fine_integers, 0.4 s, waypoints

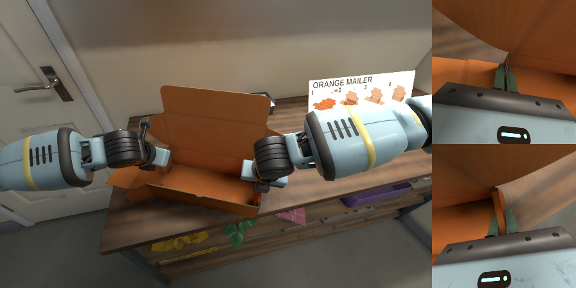R 498 -117 861, 34 -6 -94, -17 -99 1, 9. L 576 186 880, 59 -16 -79, -25 -97 0, 2. Base. Camera 195 3 1316, 72 3 -69, 4 -100 0
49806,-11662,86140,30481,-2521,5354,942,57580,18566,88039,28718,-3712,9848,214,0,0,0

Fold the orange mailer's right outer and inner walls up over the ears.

49860,-11639,85990,30463,-2421,5346,0,57530,18562,87351,28803,-3759,9701,8,1,2,1
